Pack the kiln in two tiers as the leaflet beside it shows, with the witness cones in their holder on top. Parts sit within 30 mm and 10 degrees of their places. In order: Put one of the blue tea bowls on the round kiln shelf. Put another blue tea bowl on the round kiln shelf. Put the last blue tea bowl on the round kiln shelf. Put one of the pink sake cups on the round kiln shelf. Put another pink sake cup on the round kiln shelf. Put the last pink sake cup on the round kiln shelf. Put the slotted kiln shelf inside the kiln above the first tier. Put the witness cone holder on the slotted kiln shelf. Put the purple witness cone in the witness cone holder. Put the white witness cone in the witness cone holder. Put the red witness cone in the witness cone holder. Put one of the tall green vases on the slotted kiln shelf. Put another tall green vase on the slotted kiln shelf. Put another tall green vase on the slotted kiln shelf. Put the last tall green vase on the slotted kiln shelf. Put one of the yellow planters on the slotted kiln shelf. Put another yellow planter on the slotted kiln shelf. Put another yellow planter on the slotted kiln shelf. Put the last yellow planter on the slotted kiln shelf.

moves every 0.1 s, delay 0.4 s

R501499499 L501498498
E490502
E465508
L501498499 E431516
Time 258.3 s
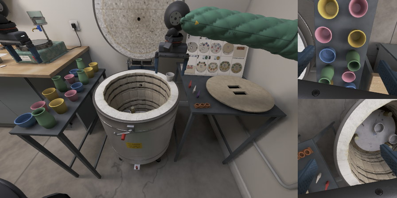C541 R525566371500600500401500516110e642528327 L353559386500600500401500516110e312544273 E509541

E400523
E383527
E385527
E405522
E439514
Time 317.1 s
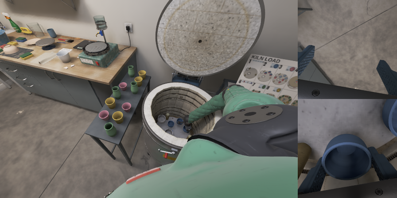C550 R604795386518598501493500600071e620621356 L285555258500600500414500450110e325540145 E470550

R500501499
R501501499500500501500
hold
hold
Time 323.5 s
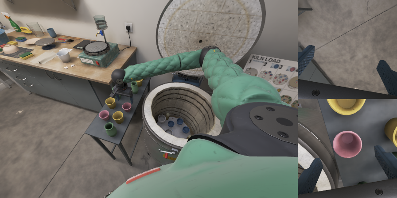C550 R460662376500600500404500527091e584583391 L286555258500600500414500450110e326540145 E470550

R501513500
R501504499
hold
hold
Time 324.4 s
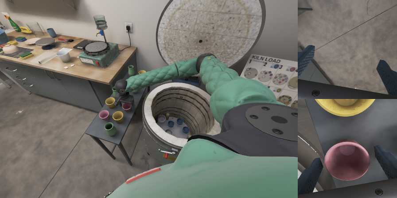C550 R460678377500600500404500527091e583590389 L286555258500600500414500450110e326540144 E470550

R501499499500500501494
R501499499
R501499499500500500494
hold
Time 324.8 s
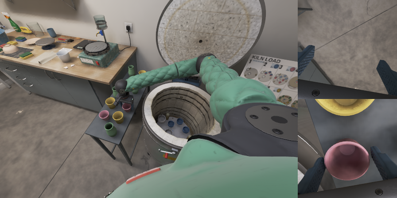C550 R461678377500600500404500527079e583590389 L286555258500600500414500450110e326540144 E470550

R501499500500500500494
hold
R502499500500500500494
R502496499
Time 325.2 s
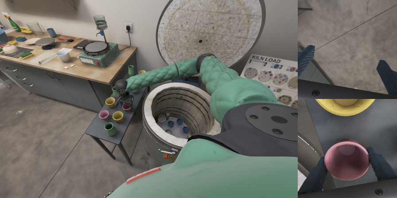C550 R460678376500600500404500527068e583591389 L286555258500600500414500450110e326540144 E470550

R505484500
R511471501
R526467502
R541471504
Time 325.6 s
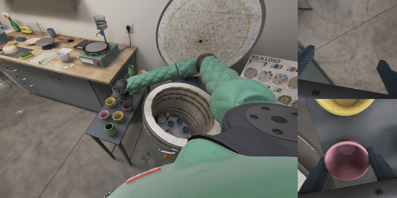C550 R461677377500600500404500527067e583590389 L286555258500600500414500450110e326540144 E470550

R552479505e545480490
R556487506e548483486
R558494506e548484483
R558498506
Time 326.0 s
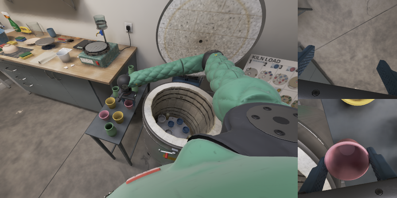C550 R471666377500600500404500527067e595584387 L286555258500600500414500450110e327541144 E470550

R557498506
R557500506
R557502505
R559505506
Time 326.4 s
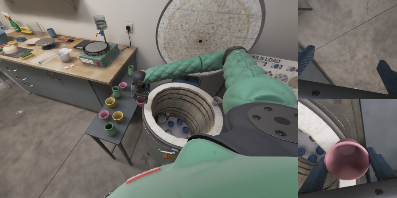C550 R493663380500600500404500527067e616576380 L285555258500600500414500450110e326540144 E470550

R556511506
R553519507
R546531507
R538539507e511499490
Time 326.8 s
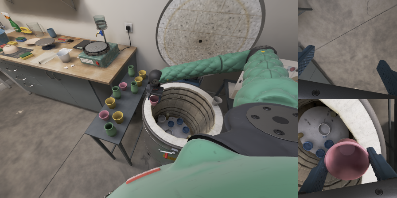C550 R517664383500600500404500527067e636570368 L285555258500600500414500450110e326540144 E470550

R525547507
R514552506
R503554504
R497555504
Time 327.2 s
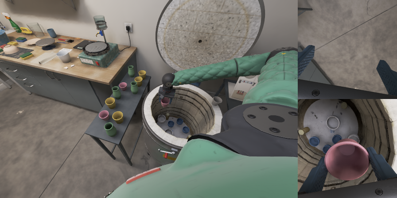C550 R535676386500600499404500527067e646568359 L285555258500600500414500450110e325540145 E470550

R492554503
R489555502e469530517
R487555503e467530517
R487553504
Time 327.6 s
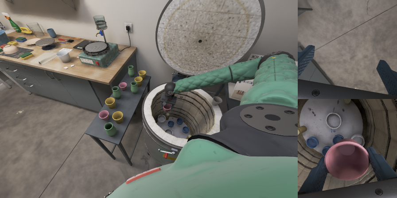C550 R538699389500600499404500527067e641576362 L285555258500600500414500450110e325540145 E470550

R489554503
R490554502
R491556502
R492555502
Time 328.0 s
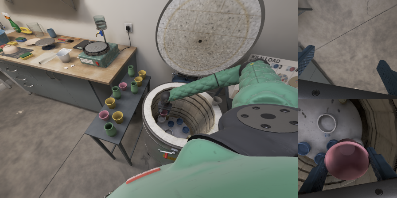C550 R533723390500600499404500527067e629588368 L285555258500600500414500450110e325540145 E470550

R494555502e466534503
R496556501e465534501
R498555501
R499555499
